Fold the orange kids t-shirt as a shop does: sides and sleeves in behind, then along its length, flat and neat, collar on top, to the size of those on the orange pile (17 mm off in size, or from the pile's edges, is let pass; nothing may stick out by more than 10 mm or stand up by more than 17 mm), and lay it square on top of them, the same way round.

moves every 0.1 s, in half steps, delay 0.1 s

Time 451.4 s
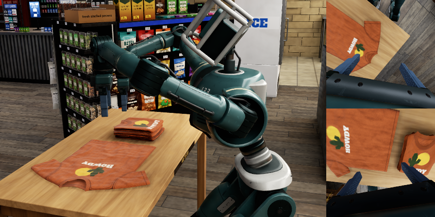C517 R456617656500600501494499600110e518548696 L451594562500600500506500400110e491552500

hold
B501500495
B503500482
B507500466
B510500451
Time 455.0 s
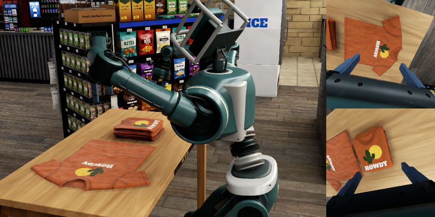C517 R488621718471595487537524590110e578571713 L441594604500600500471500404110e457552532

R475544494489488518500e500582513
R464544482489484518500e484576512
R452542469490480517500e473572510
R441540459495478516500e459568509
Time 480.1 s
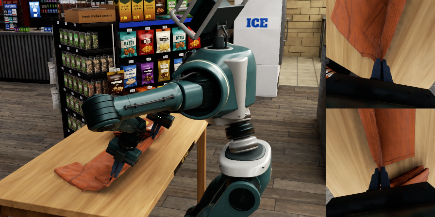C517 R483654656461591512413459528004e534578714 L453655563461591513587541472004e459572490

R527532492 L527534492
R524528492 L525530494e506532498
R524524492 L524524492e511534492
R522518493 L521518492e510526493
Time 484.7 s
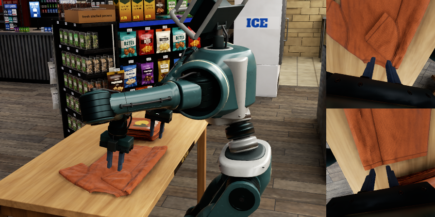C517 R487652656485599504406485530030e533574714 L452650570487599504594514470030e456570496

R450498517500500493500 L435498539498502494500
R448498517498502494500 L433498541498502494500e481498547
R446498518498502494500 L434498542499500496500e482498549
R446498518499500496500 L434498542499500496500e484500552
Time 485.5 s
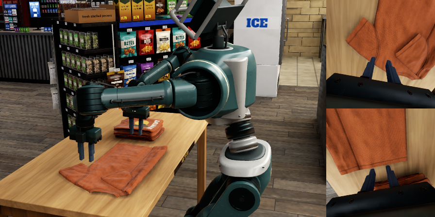C517 R464651663495600502405495532030e522573709 L423650588496600502595505468030e449571518

R461512515498502497500 L447516530498502497500
R464516512e475506484 L452520529
R467520510500502497500e474504482 L455526527499500498500
R470522510 L458528524
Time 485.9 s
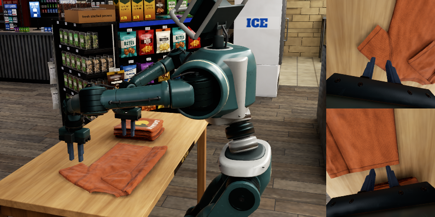C517 R457654665497600500406497533030e516574705 L413653594498600500594502467030e447575530

R472524509 L463526521500502500500
R476522508499500498500 L467524520502502499500
R479518506 L472520516
R484516505 L477518512500500500500
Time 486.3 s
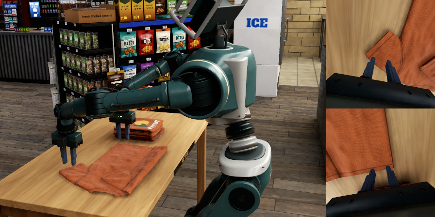C517 R450659668500600500406500533030e512577702 L404660599500600501594500466030e449581542

R488512504 L480516510
R491508504 L486512508
R494504502
L498502501
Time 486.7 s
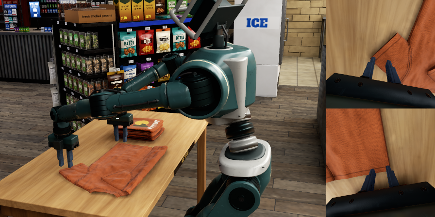C517 R448662669500600500406500533030e510579700 L401663601500600500594500466030e451585550

hold
hold
R500504500 L500504500
R500508503 L499508498
R498512504 L500512500
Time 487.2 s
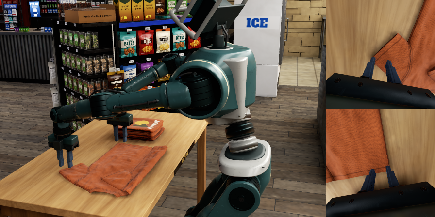C517 R447662669499600500406499533030e510579700 L400663601500600500594500466030e451585550

R498514504 L500514500
R500512503 L500514500
R500510503 L500510500
R500506503 L500506500
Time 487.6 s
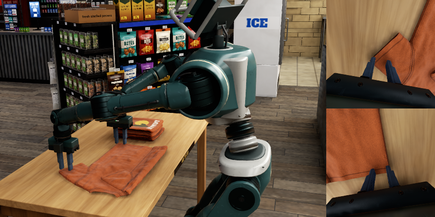C517 R447665669500600500406500533030e510581699 L400666601500600500594500466030e452587551

hold
R500500500
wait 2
R500502500 L500502500
R500506500 L500506500
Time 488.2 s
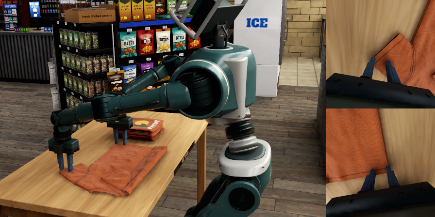C517 R447666670500600500406500533030e510581699 L400667601500600500594500466030e452587552

R500508500 L500508500
R500506500 L500506500
R500506500 L500506500
R500506500 L499506498
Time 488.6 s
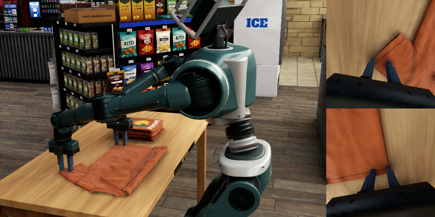C517 R447667670500600500406500533030e509582699 L401668601500600500594500466030e453588552

R500508500 L497506500
L500508500
L500508500
hold
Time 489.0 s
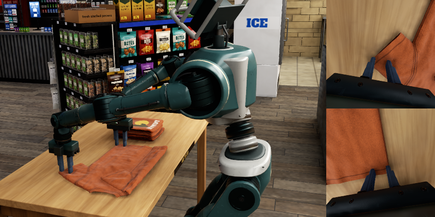C517 R447667670499600500406499533030e509582699 L400669601500600500594500466030e453589553

hold
hold
R500506500500500500494 L500508500499500498494
R502506499 L503508500
R504508499499500498490 L504508499500500500496
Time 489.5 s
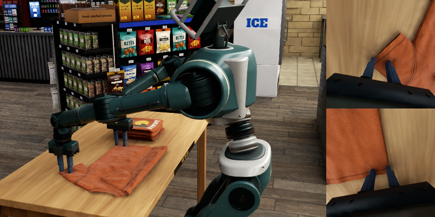C517 R447667670499600500406499533030e509582699 L400669601500600500594500466029e453589554

R504508499499502498497 L506508498
R504506499500502500497 L506508498500500500496
R507506500 L506508498
R507508500500500500490 L506508498499500498495
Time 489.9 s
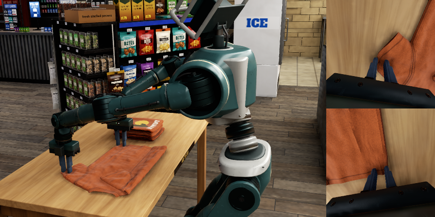C517 R448667669500600500406500534021e509582699 L401669601500600500594501466017e452589552

R504508499500500500497 L508508497
R504508499500500500495 L508508497499500498494
R509508498499500498494 L508508497500500500494
R510506497499500498494 L508508494
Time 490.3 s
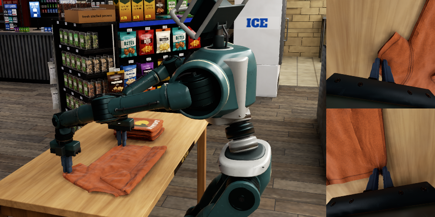C517 R449667669499600500406499534013e510582700 L402669600500600500594500466004e452588551

R509506498502500499495 L506508495499500498495
hold
R503508500499500498500
hold
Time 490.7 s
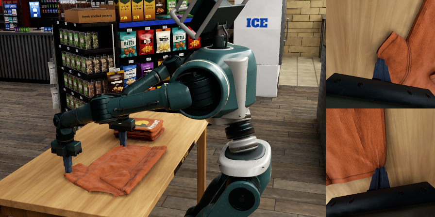C517 R450667668499600501406499534002e511582700 L403669600500600500594500466000e451588549

hold
hold
R501502502 L502504499500502500515
R501496502 L502498499500502500530
R502492499 L502492499
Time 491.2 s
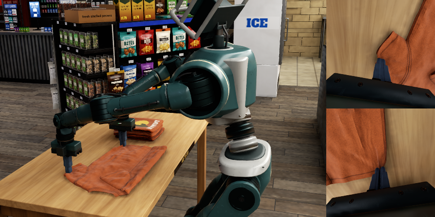C517 R450667668500600500406500534002e511582700 L403669600500600500594500466000e451588548

R502486499 L500486497499500498535
R503484500 L500484497
R504486499 L499484498500500500525
R503488498 L499488498
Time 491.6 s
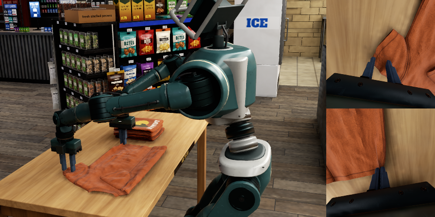C517 R450665668500600500406500534002e511581701 L403666599501600500594499466034e451586547

R503490498 L499492498
hold
hold
hold
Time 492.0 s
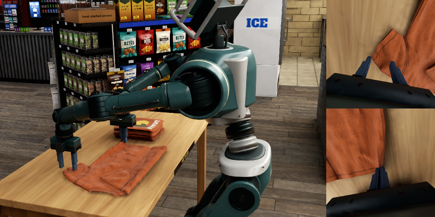C517 R451663668500600500406500534002e512580702 L403664599500600500594500466050e450585546

L506504501
L508508501
L510510500
L513512500
L511510502
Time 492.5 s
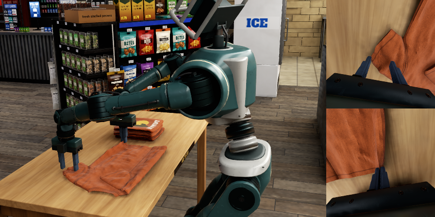C517 R451663668500600500406500534002e512580702 L405666599500600500594500466050e450585545

L510508503
hold
hold
L500500500
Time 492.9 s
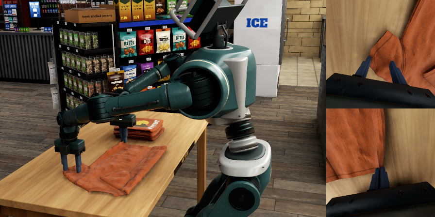C517 R451663668500600500406500534002e512580702 L407667600500600500594500466050e450586545

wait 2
L500504500
L500506500
L500508500
L500508500
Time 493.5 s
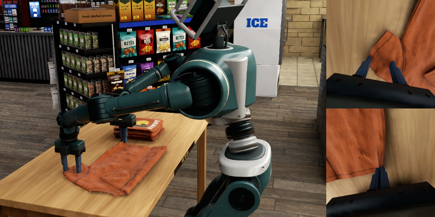C517 R451663668500600500406500534002e512580702 L407668600500600500594500466050e450586545

L500508500
L500508500
L500510500
hold
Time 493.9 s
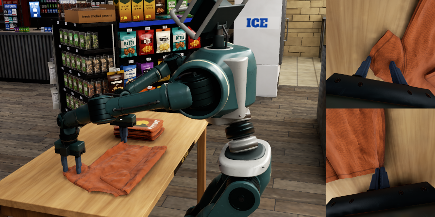C517 R451663668500600500406500534002e512580702 L407669600500600500594500466050e451587545

L502510499500500500497
L502508499500500500490
hold
L500508500499500498509
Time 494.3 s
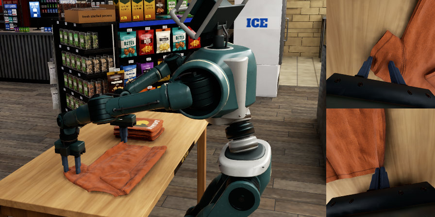C517 R451663668500600500406500534002e512580702 L407669600500600500594500466045e450587545

hold
L502508499
hold
hold
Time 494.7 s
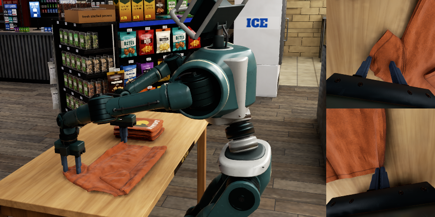C517 R451663668500600500406500534002e512580702 L406669600500600500594500466050e451587546

L500508497500500500493
L503510498
L505510496499500498492
L506508495
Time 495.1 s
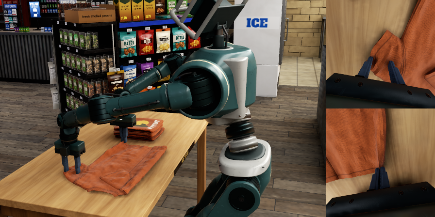C517 R451663668500600500406500534002e512580702 L407669600500600500594500466043e451587545

L506508495500500500496
L506510495
L506510495499502498494
L508510497
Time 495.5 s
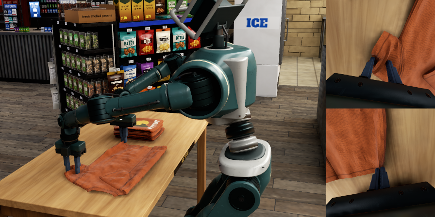C517 R451663668500600500406500534002e512580702 L407669600500600501594501466034e450587544

L506510495497500500495
L506508495
L506508495500500500495
L508510497
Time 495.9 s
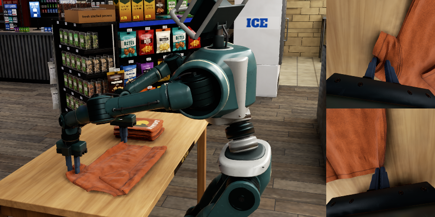C517 R451663668500600500406500534002e512580702 L408669599500600500594500465023e450586543

L506510495499500498493
L509508496
L508508494499500498494
L511510494499500498494
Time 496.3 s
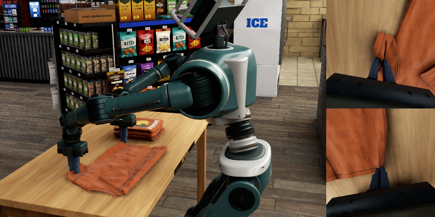C517 R451663668500600500406500534002e512580702 L409669599500600500594500465012e450586542

L511510494
hold
hold
L504510495499500498490
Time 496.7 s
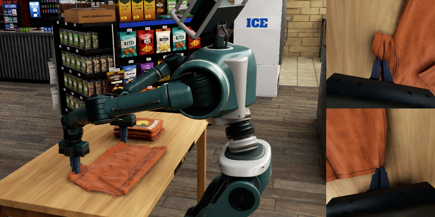C517 R451663668500600500406500534002e512580702 L411669598500600500594500466005e450586541

hold
hold
R503502500501500502500 L503502498500502500500
R504504499501502502500 L505496496
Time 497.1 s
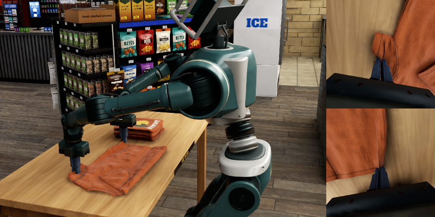C517 R451663668500600500406500534002e512580702 L411669598500600500594500466004e449586541

R504502499501502504500 L503486498500502503500
R504498499502500506500 L503478498502502506500
R506496498502500506500 L505474496502500506500
R505496496502500506500 L505472496502500506500
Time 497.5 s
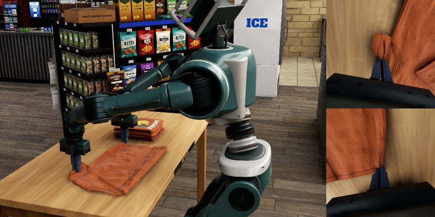C517 R452663668497600501406497535002e513580703 L412666598497600501593503464004e449583537

R508496497502500509500 L509470496503500508500
R508496497502500509500 L514470495503500508500
R509496496502500509500 L517470492502500509500
R509496496504500509500 L520470493503500510500
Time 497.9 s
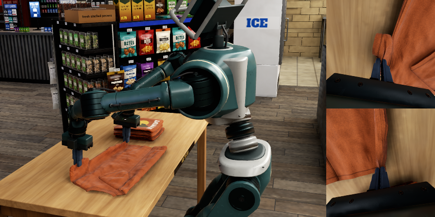C517 R454662667491600503407491535002e516579705 L414660597491600503593509464004e448578532

R510498497504500512500 L526472491504500509500
R512498496503500510500 L530472487503500510500
R512498496503500510500 L534476485503500510500
R512498496504500512500 L536480485504500512500
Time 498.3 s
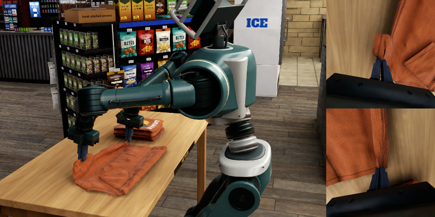C517 R456661666483598505408482534002e519578707 L419653595483598505592517465004e448573524

R514500495504500512500 L539486485504500512500
R512500496504500512500e509496506 L541490484504500512500
R512500496504500512500 L542496483504500512500
R511500494504500512500 L541500484504500512500
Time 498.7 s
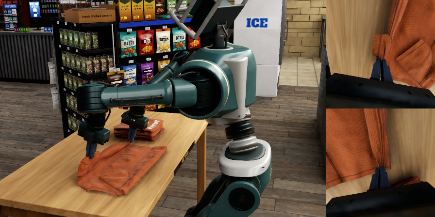C517 R459661666474596509410473534002e522578708 L428649592474596509590527465004e449570517

R512504496504500512500 L538506484503500510500
R510504497504500512500 L538512484503500510500
R508502497503500510500 L535516486504500512500e503508490
R506502495503500510500 L530520487504500512500
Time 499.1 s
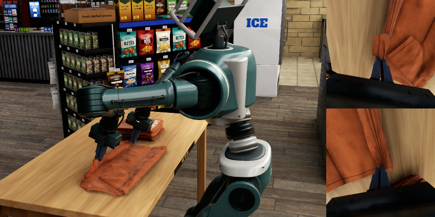C517 R461661665466593511412464533002e525580710 L435650588467594511587535466004e450571512

R508504497503500510500 L527522490503500510500
R506506498503500510500 L523524490503500510500
R503504498503500510500 L517524492503500510500
R503504498503500510500 L514524495503500510500
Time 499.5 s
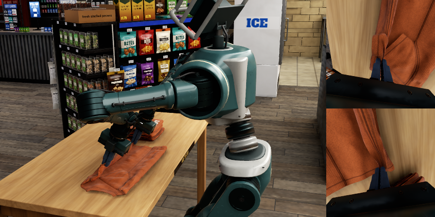C517 R462662664458590514416456532002e527582710 L443655586458590514583544467004e450575511

R502504499502500509500 L510524497502500509500
R502504499503500508500 L508520497503500508500
R502504499502500506500 L505518496502500506500
R502502499502500506500 L503518498502500506500
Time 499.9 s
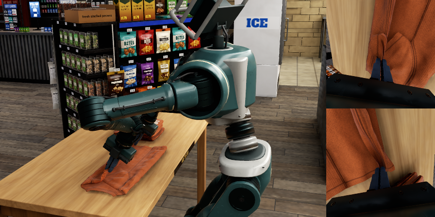C517 R463663664452586516419449531002e528584710 L445660585452586516580550468004e451580512

R500502500502500506500 L503514500
L500510500501500504500
R500502500 L500506500
hold
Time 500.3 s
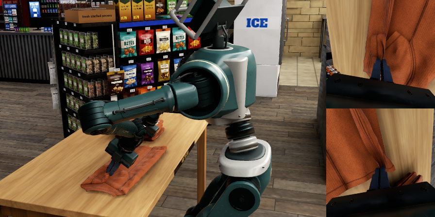C517 R463663664449584517421446530002e529585710 L446663584449585517579553469004e451583512

L500500500
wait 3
R504498499
R510498497
R514500495
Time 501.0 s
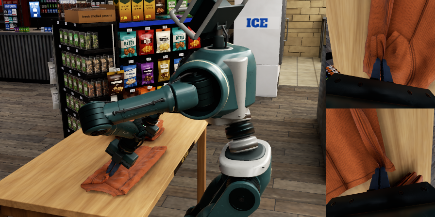C517 R463663663449584517421446530002e529585711 L446663584449584517578554469004e451583512

R515500494
R518498494
R520498493
R518498491
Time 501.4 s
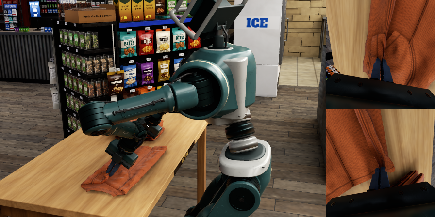C517 R467663662449584517421446530002e530585711 L446663584449584517578554469004e451583512

R517498492
R514498495
R510500497
R506500498
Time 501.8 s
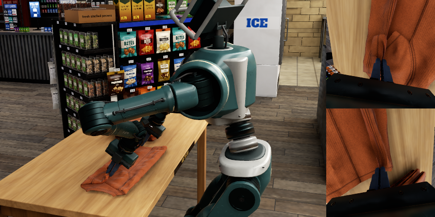C517 R470663660449584517421446530002e531586711 L446663584449584517578554469004e451583512

hold
hold
hold
R498498501500500500513e497496500 L500498500500500500511
R498496501500500500525e498494501 L500496500500500500523
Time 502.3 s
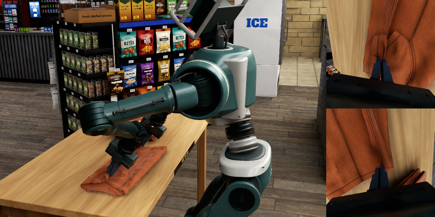C517 R471663660449584517421446530002e532586711 L446663584449584517578554469004e451583512

R500494500e498494501 L500494500
R502494499500500500525 L500494500500500500521
R500494500 L500494500
R498494501500500500518 L500494500500500500514
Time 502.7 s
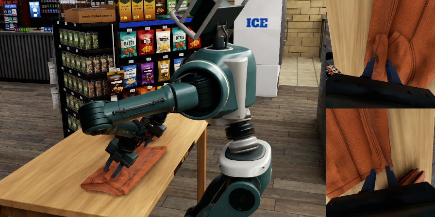C517 R471662660449584517421446530032e531585712 L446662584449584517578554469036e451583512

R500494500 L500496500
L500496500
hold
hold
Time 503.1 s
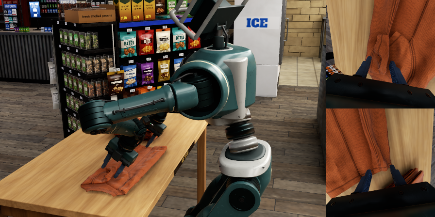C517 R471661660449584517421446530050e531585712 L446661584449584517578554469050e451582512

hold
R500494500499502498500 L502494499500498497500
R503486500496502495500 L504486499501496494500e497482500
R503482500494502492500 L506482498501496492500e499480498
